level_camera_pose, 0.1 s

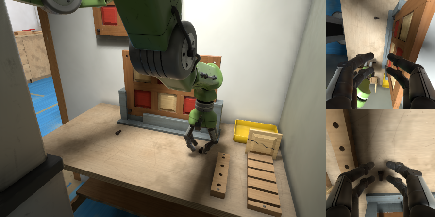R 136 427 622, 0 100 0, -94 0 35, 24, tips 19 -20 146, 18 20 147, -18 21 146, -18 -21 146. L -34 106 763, 1 100 0, 28 0 96, 28, tips 18 22 146, 18 -22 146, -18 -23 146, -18 22 146. Base. Camera 470, 0 41 91, 100 -1 0
R534607406500600500406500535024t500500500i500500500m500500500r500500500 L491526441501600500528500596028t500500500i500500500m500500500r500500500 B500500500

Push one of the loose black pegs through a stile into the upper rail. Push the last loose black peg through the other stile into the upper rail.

Rr500501500 L485534439499600500508500600030i500499500
